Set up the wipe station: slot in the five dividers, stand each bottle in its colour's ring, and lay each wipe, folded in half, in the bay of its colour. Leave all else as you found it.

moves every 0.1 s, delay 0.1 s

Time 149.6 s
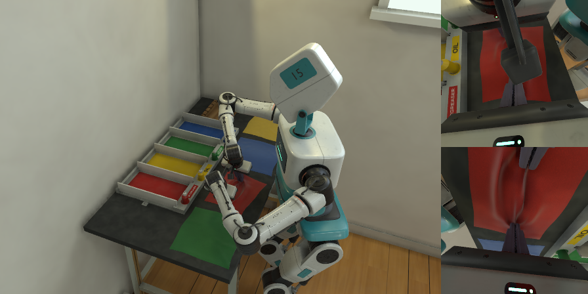C537 R531810595518591538409500542002e515733642 L515810562523585547590500457002e527758460

R501487501 L500486499
R500486501 L499485500
R500485500e501484500 L499485500
R500485500e502477498 L500484500500500500500
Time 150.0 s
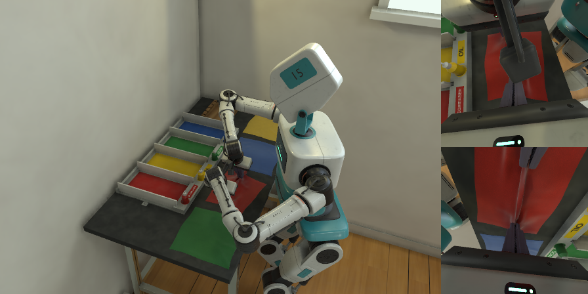C537 R531804595518591538410500543002e516728643 L515804562523585547590500457002e526755460

R500485501e503480500 L501484499
R500485501e502490500 L500486499
R500489500e501494502 L499489500
R501494500 L499494500
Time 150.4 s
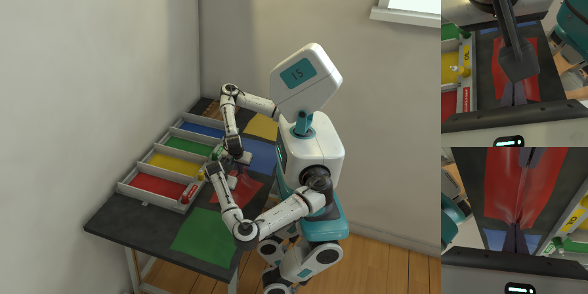C537 R531798595518591538410500543002e517722643 L515797562523585548590500457002e526752460

L500498500
L500499500
R500500501
hold
hold
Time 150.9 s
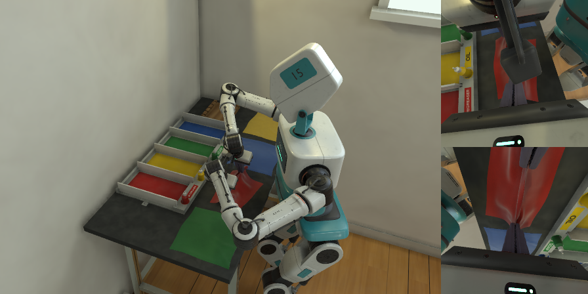C537 R531797595518590539409500543002e517722643 L515797562523585548590500457002e525752460

R500498500 L500497499
R500494500 L500493499
R500487500e503487500 L500488499
R500482501e506477500 L500482500
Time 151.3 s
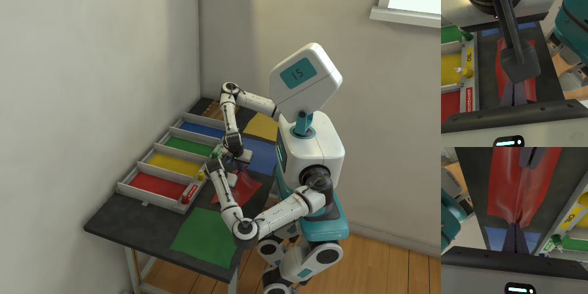C537 R531794595518591538409500542002e517719643 L515794562522585548590500457002e525750460

R501475501e507477500 L500475500500500500500
R501469500e509474500 L499469500
R500467500501501499500e511470499 L500467499
R500467501e511474499 L500467499
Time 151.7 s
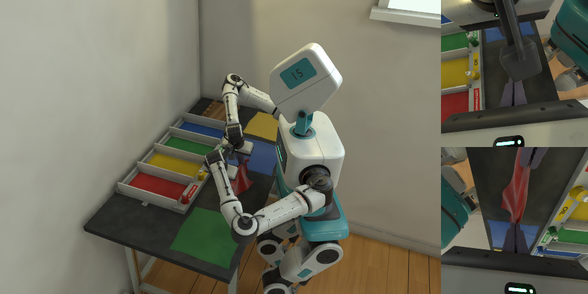C537 R531781595518591538410500543002e522707643 L515781562522585548590500457002e524744461

R501467501501500499500e513474499 L500468500501500499500
R501467501e514474499 L500468500
R500468501501500499500e513477499 L499467500
R497469502e515476498 L498468500
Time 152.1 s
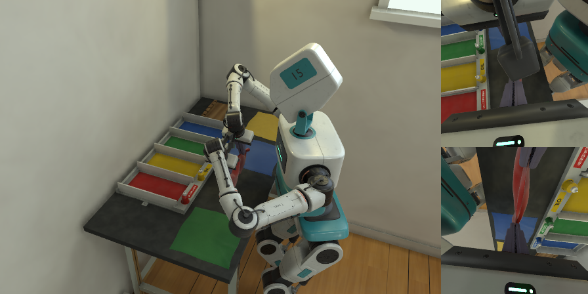C537 R531766595519590539410500543002e527696643 L515766562523584549591500458002e523737463

R492474504501497499500e516477497 L496474502500497500500
R486479505501493499500e513482496 L493481503501493500500
R479486507502489500500e509487495 L491487504501489500500
R475493508502487500500e507490495 L490492504501487500500
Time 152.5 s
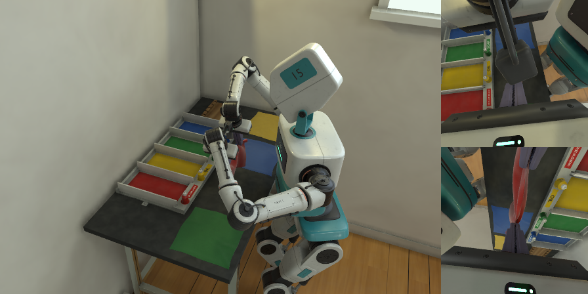C537 R524757598515589542405501532002e533688642 L512757564517584552595500469002e522731464

R473496509501487500500e506491496 L490495505501487500500
R472496509501487501500e506492497 L489495506502487500500
R471496509501486501500e505493497 L488496506501487500500
R471496509501486500500e505494497 L488497506501487500500
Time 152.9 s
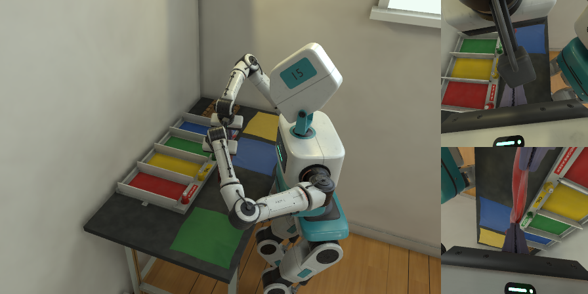C537 R512755602507589546401501512002e535685640 L507755566506583556599500489002e523729462

R471497508501486501500e504495497 L487498507501486500500
R470498508501486501500e504494496 L486498507501486500500
R469499508502487501500e501497496 L486498508501487500500
R469500507501487501500e497503499 L486499509501487500500
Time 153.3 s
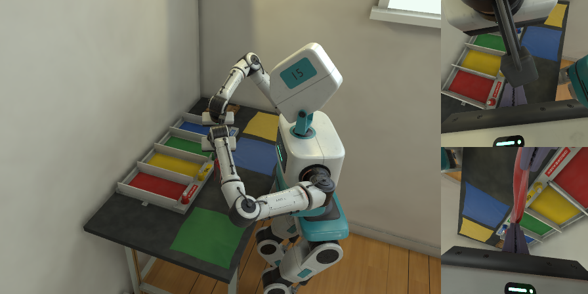C537 R498754606497588548400501492002e537683638 L501754570495582557600500509002e523727463

R469500507501486501500e495506502 L485499509501486501500
R468499507501486501500e495506502 L485499510501486501500
R468500506501486501500e495506502 L486500510501487500500
R468501506501487501500e495506502 L485500510501487500500
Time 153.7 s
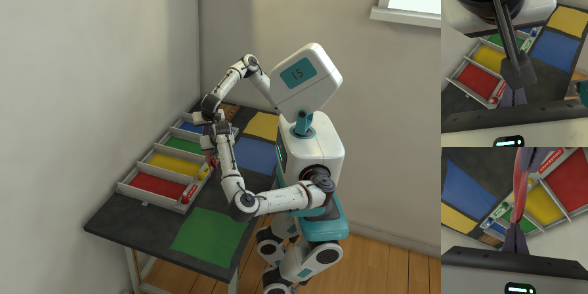C537 R486754608488587547404501473002e534686639 L495754574484581556596500527002e522724467

R468501506501487501500 L484501509501487501500
R468501505501486501500 L484501510501487501500
R468500503501486501500 L483501511501486501500
R468501503501487501500 L482500512501486501500
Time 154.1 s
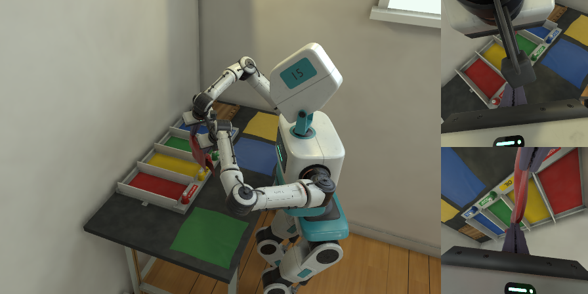C537 R472754611478587545411501454002e531689640 L488754578472580553589500546002e521721472

R468501503501487501500 L481501512501487500500
R468502503501486501500 L482501512501487500500
R468502502501486502500 L482502511501486501500e498489518
R468502502500486502500 L482502512500486501500
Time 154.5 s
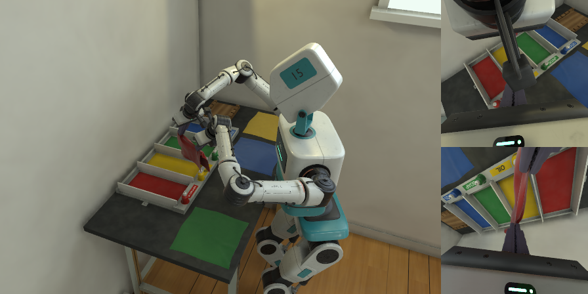C537 R457755612468586541422501437002e529693641 L480755584461580547577500564002e519717480

R468502501500487501500 L481503512500487501500
R468504501500487501500 L480505512501487501500
R469506499501486502500 L479505512501487501500
R469507499501486502500 L479506513500487501500
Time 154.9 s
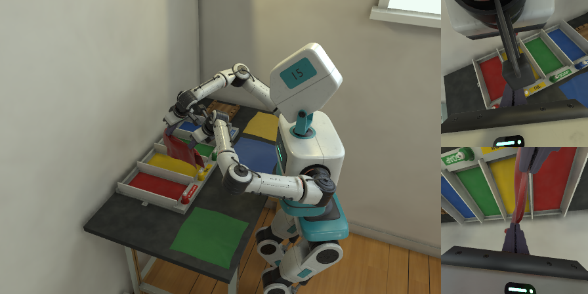C537 R443757613460585534437501422002e525698641 L471757589452579538563500578002e518715491

R471507499500487501500e494509498 L480507513500487501500
R473507499500488501500e495508498 L481507511501488501500
R476506499500490502500 L484505509501490501500
R479505498500491502500 L486505508500491501500
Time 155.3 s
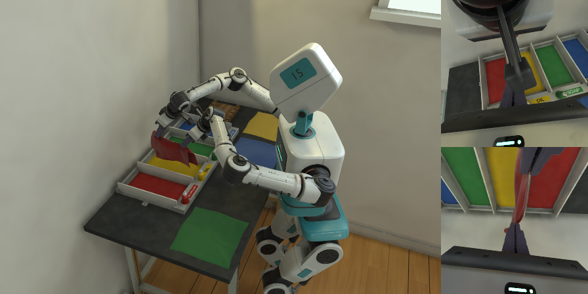C537 R431760612453584527452501412002e523702640 L463760594446579529548500588002e518716502

R484504499500493501500 L489504507500493501500
R488503499500495501500 L492503505500495501500
R492501499500496501500 L495502503500497501500
R495501499 L497501502501498500500
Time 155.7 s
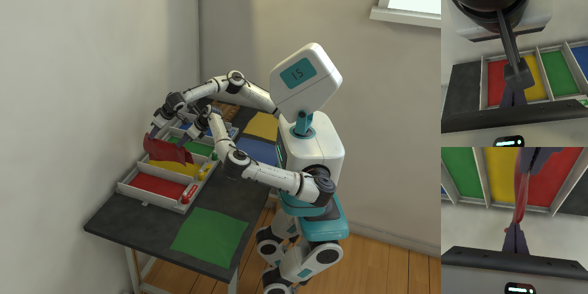C537 R425761612450584522460500408002e521705639 L458762597442578525540501592002e518716508

R497501500500499500500
hold
hold
L500500500
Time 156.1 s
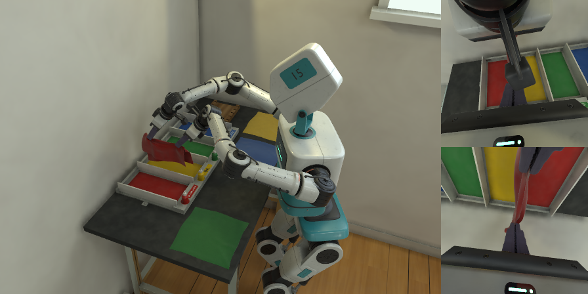C537 R425762612450584522460500408002e521705639 L458762597442578525539500592002e518717509

hold
hold
hold
hold
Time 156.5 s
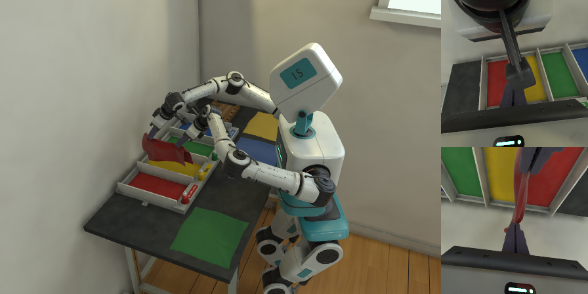C537 R425762612450584522460500408002e521705639 L458762597442578525539500592002e518717509

hold
hold
hold
L500500500499499500500
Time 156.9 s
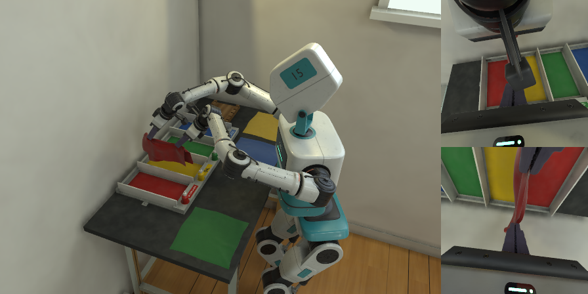C537 R425761612450584522460501408002e521705639 L458762597442578525539500592002e518717509

hold
hold
hold
hold
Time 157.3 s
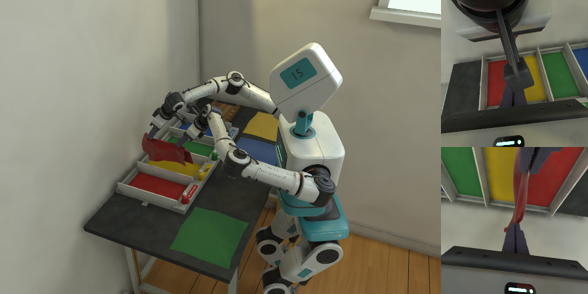C537 R425761612450584522460501408002e521705639 L458762597442578524539501592002e519716510

hold
hold
hold
R499500498 L499500498
R498499495499500501500 L498500495499500500500
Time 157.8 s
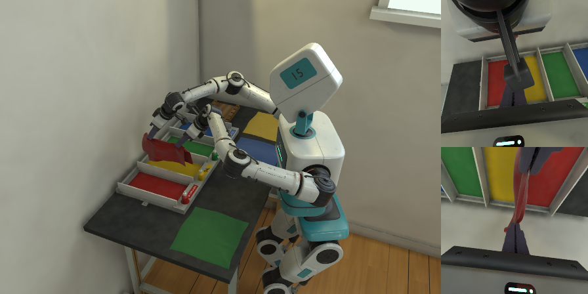C537 R425761612450584522460500408002e521706639 L458762597442578524539501592002e519716509

R495499491498500501500 L496499491498500501500
R493499488497500502500 L494499487497500502500
R490499483495500502500 L491499482495500502500
R488499478494500503500 L488498478494500502500
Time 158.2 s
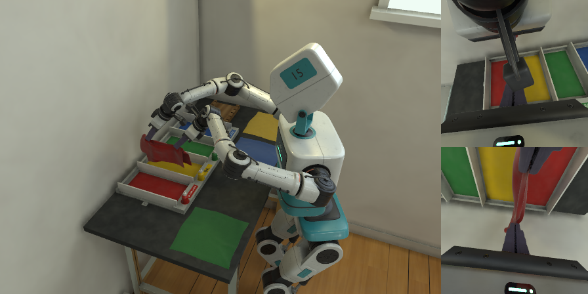C537 R422761606449584518460495408002e519707636 L455761591440578520539506592002e518716506

R488499477494500503500 L487498477494500502500e501494491
R487499477494499503500 L488499477494500502500
R488500477494499503500e495503485 L488500477494499502500
R488502477494500503500 L488502478494499503500
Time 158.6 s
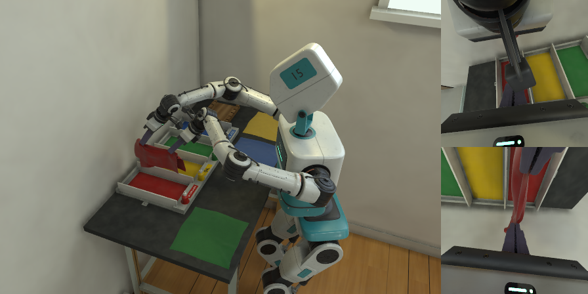C537 R417761597446583511461486409002e517709629 L450761582438577514539514591002e518714502

R488502477494500503500 L488503477494500503500
R488504477494500503500 L489504477494500502500
R488506478494500503500 L489506478493500502500
R489508479493500503500 L489509479493500503500
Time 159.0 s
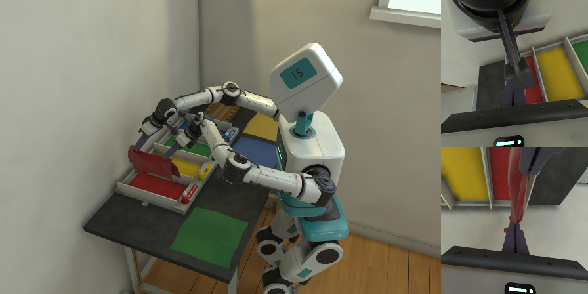C537 R411763586442581503461475411002e515713622 L444763571435576506538526589002e518715498

R491513483495500503500 L491513483495500502500
R493516488497500502500 L494516488497499501500
R496516494 L497516493
R499515498 L500515498e500503496
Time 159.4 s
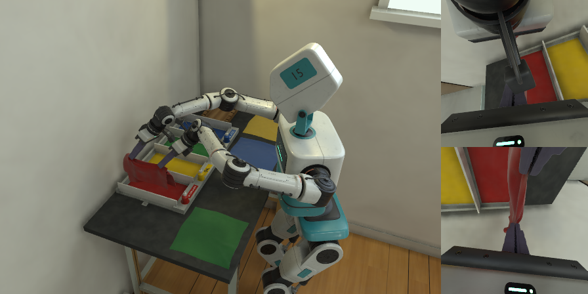C537 R408769580440580498462470413002e513718620 L441769566433574502537531588002e517718496

R500512500 L501513500
R500509500 L500509500500500500500
R500507500 L500507500
R500505500 L500504500
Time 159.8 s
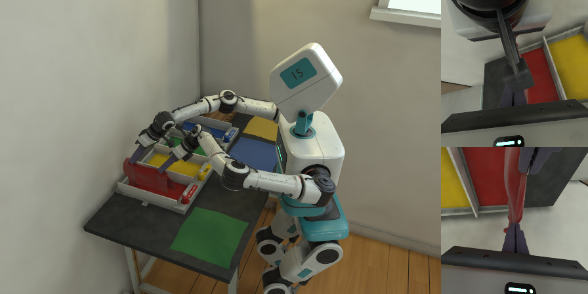C537 R408773580440580498462470413002e513719620 L441774565433574502537531588002e517719496

hold
hold
hold
hold
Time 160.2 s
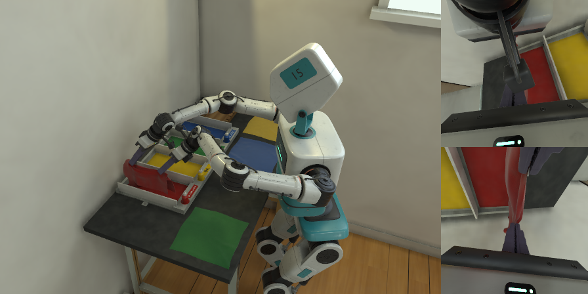C537 R408774580440580498462470413002e513720620 L441774566433574502537531588002e517719496

hold
hold
hold
hold
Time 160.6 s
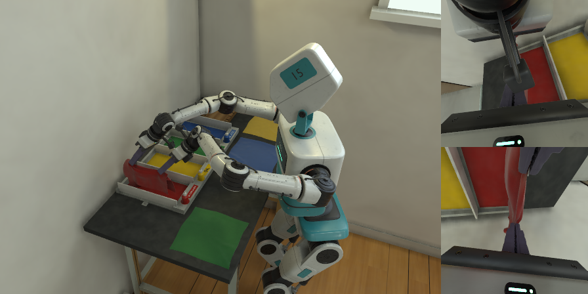C537 R408774580440580498462470413002e513720620 L441774566433574502537531588002e517719496

hold
hold
hold
R499500499
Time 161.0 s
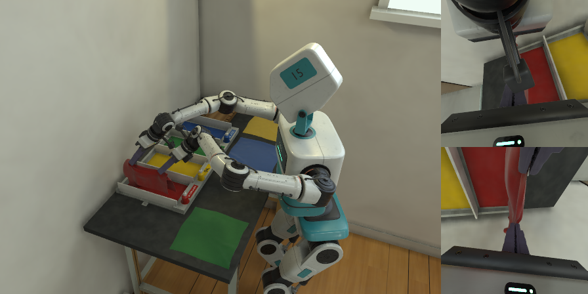C537 R408774580440580498462470413002e513720620 L441774566433574502537531588002e517719496

R499501498 L500501499499500500500
R498502495499500501500 L500503498498500501500
R497503493498500501500 L499504498
R498504494 L500505499499500501500
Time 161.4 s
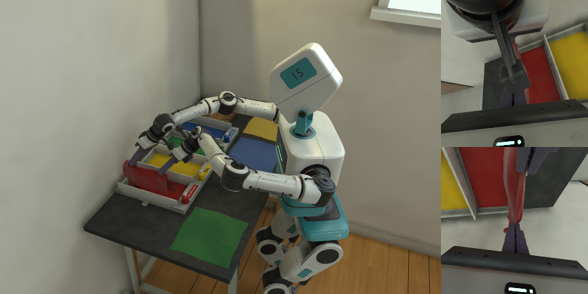C537 R407775578439579497462468413002e512721619 L441775565432573501536533587002e517719496

R499506497499500501500 L501505499499500500500
R501507502 L501504500
R502506506500500500500e500498506 L501504501
R502506506501500499500e501497503 L501504501501500500500
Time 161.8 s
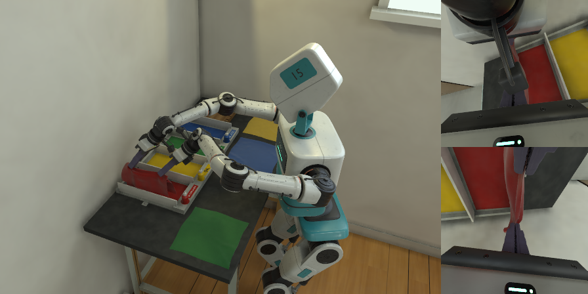C537 R407778579439579497462468413002e512721621 L441777565432573500537533587002e517720496

R503506506 L501504501
R503506506501500500500 L501503501501500499500
R503506506501500500500 L501503501501500499500
R502504504 L501502500
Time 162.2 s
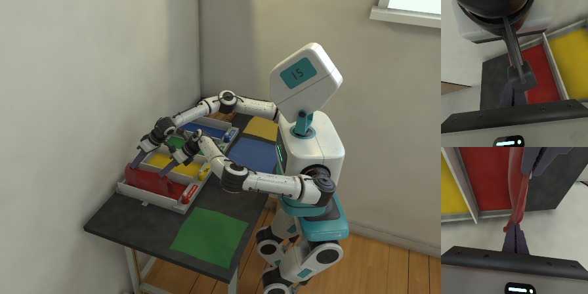C537 R409780581439580498462469413002e513721623 L442779566433574502537531587002e516721496

R500502502
R500501501 L500500500
hold
hold
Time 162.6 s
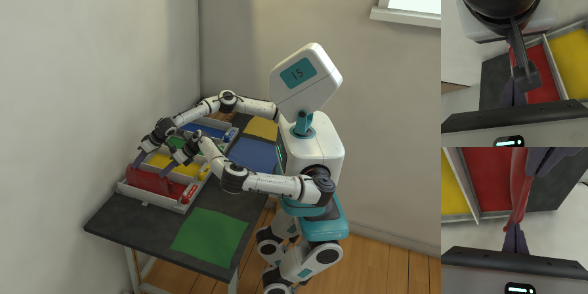C537 R409781582439580498462469413002e513721624 L442779566433574502537531587002e516721496

hold
hold
hold
hold
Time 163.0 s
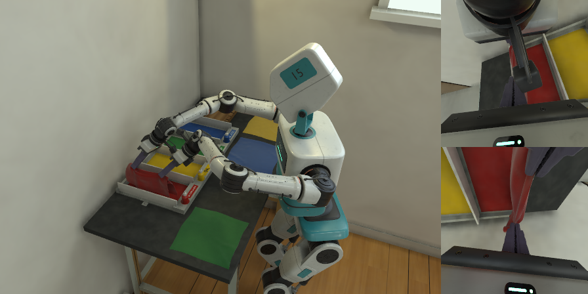C537 R409781582440580498462469413002e513721624 L442779566433574502537531587002e516721496

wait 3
R500501499 L500501500
R499503498 L500503499
R498506495 L500505498
R498508493499500500500 L500507497499500501500
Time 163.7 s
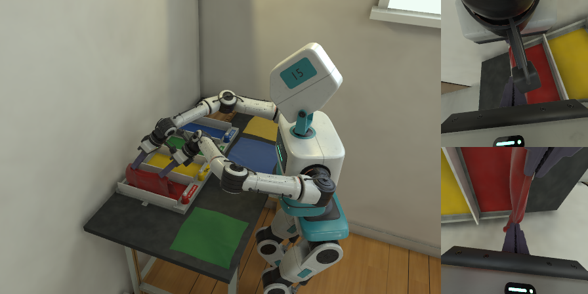C537 R409782581440580498462469413002e512722622 L442780565433574502537532587002e516722495

R498508493 L501508497
R498508493499500501500 L501508497499500500500
R498508493498500501500 L500508497498500500500
R498508494 L500507498
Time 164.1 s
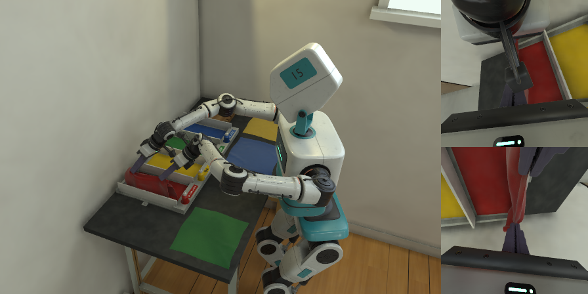C537 R408785578439579497462468413002e512724620 L442783564432573501537533587002e516724495

R498506495 L500505499
R499503496 L500503499
R499501498500500501500
hold
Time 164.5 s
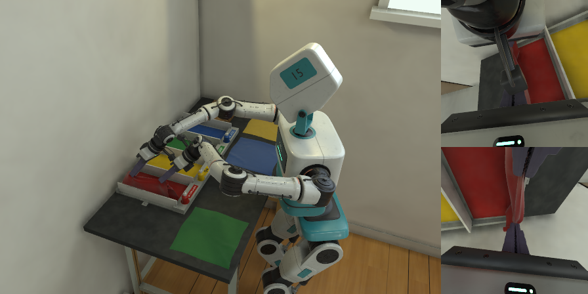C537 R407787576439579496462467413002e511726619 L441785564432573500537534587002e516724495

L501500500
hold
hold
hold
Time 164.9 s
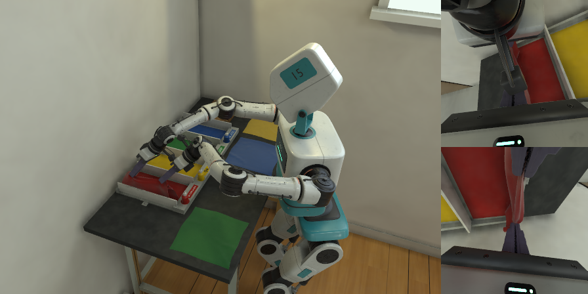C537 R407787576439579496463467413002e511726619 L442785564432573500537534587002e516724495

R500501503 L501501502
R502502506501500500500 L502502505
R503503510502500499500 L504503510501500500500
R505504514502500499500 L505505513503500499500
R505506516503500499500 L506507515504500499500e500501507
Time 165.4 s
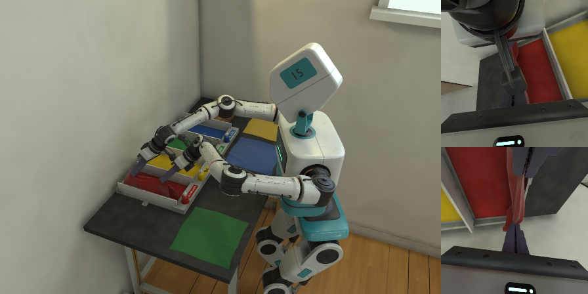C537 R409788579439580498462469413002e512725623 L443786567432574501537533587002e516726497

R505506516503500498500 L506507516504500499500
R505507516504500498500 L505507514503500498500
R505508514504500499500e501496506 L505509514503500498500
R505510514504500499500 L505511513504500498500
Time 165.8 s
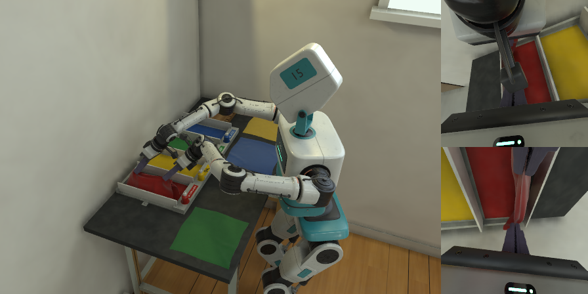C537 R411792587441581502462475411002e512724627 L445790574434575505537526589002e515727501

R505511513504500498500 L505512512504500498500
R504512512504500498500 L504513511504500498500
R504513512505500498500 L504513510505500499500
R504512510505500498500 L504513508505500499500
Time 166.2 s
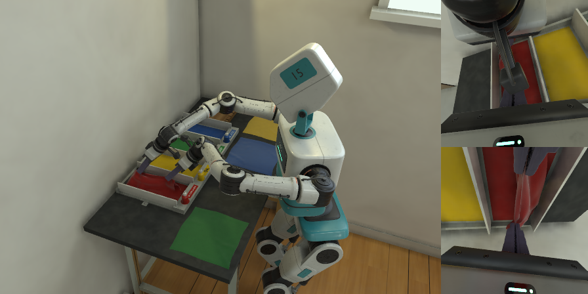C537 R413796592443582507462481410002e512725628 L447795578436577510538520590002e515732502

R503510507504500498500 L503511506504500498500
R502507505 L502508504
R501504503502500500500 L501504503502500499500
R500502502 L501502501501500500500
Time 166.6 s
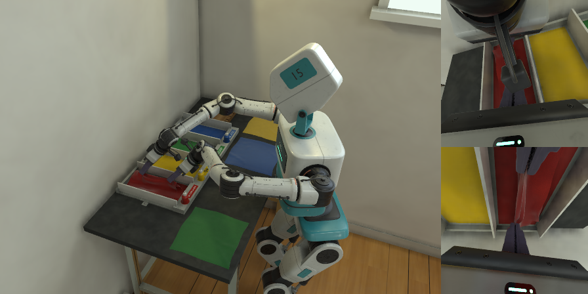C537 R414800595445583511461486409002e512726628 L448800581438577514538514591002e515734502

R500501500
hold
hold
R500501501 L500501501
R500502502501500499500 L501503502501500499500
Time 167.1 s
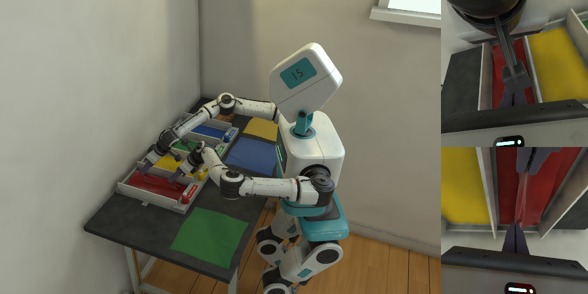C537 R415801595445583511461487409002e512726628 L448800581438577514538514591002e515735502

R501505504503501498500 L502505505503500498500
R502507504504500498500 L503507506504500498500
R502508505504500499500 L503508507504500499500
R502508506504500499500 L503509507504500499500
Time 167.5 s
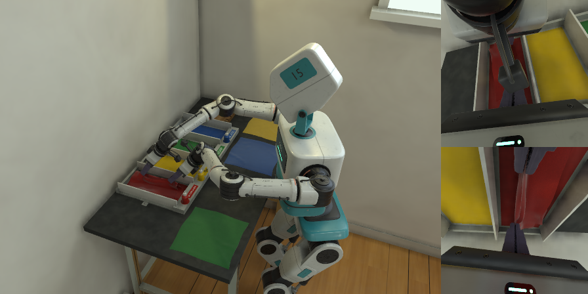C537 R415803597447584515461492408002e512728626 L449803583440578517539510592002e515737502

R502507504503500499500 L503508506504500498500
R501506503503500499500 L502507504
R501505502 L501505502501500499500
R500503501 L501503502501500500500
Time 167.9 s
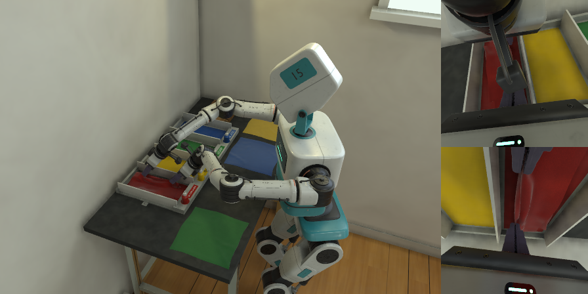C537 R416806598449584519460497408002e511729625 L450806586441578521539505592002e515740502

R500501501501500500500 L501501501501500500500
hold
hold
hold
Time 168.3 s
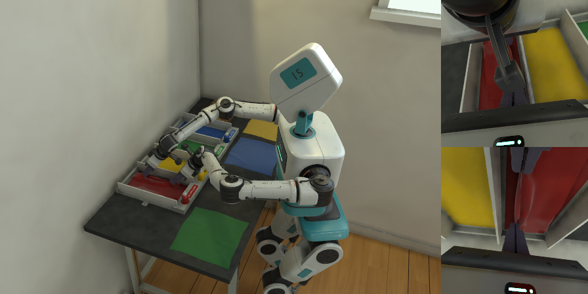C537 R416806599449584520460498408002e511729624 L450806586441578522539504592002e515740502

R500500500500500500514 L500500500500500500514
hold
hold
hold
hold
